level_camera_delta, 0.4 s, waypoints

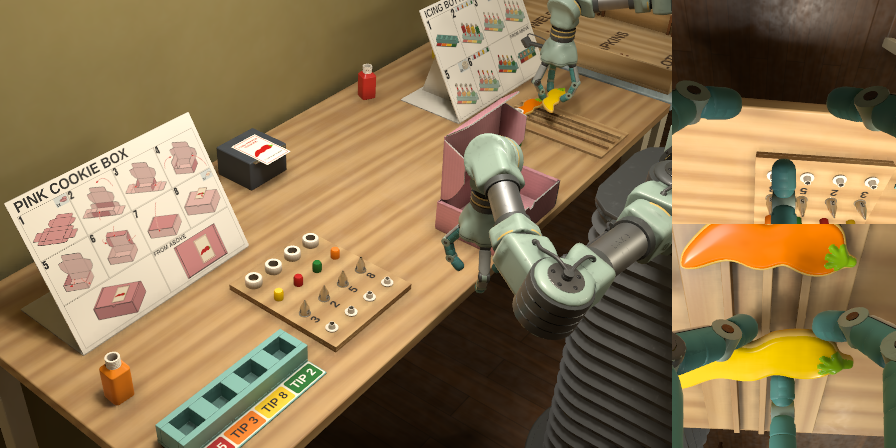R 560 1047 2007, 0 100 0, 91 0 42, 43, tips 0 -28 146, 26 14 146, -27 15 146. L 260 983 1200, 0 100 0, -7 0 -100, 59, tips 0 38 139, 32 -19 139, -32 -19 139. Base. Camera 1123, 1 59 81, 100 -1 0

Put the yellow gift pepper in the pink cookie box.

R500491500500500500485t500504499i491497497m511496497 L500500500500500500501t500499500i500500500m500500499 B500500500
